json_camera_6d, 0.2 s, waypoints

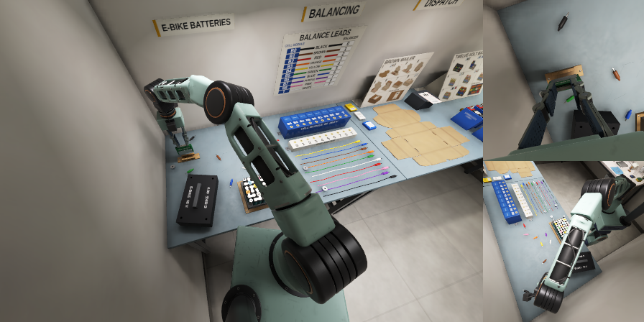R -297 -92 813, 0 55 83, 96 -22 15, 31. Base. Camera 752, 0 -56 -83
{"arm": {"position": [-0.297, -0.092, 0.813], "rotation": [-0.268, -0.802, 0.534, 0.963, -0.222, 0.151], "gripper": 0.031}, "base": [0.000, 0.000, 0.000]}

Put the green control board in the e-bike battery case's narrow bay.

{"arm": {"position": [-0.289, -0.111, 0.780], "rotation": [-0.260, -0.804, 0.535, 0.966, -0.215, 0.146], "gripper": 0.020}, "base": [0.000, 0.000, 0.000]}
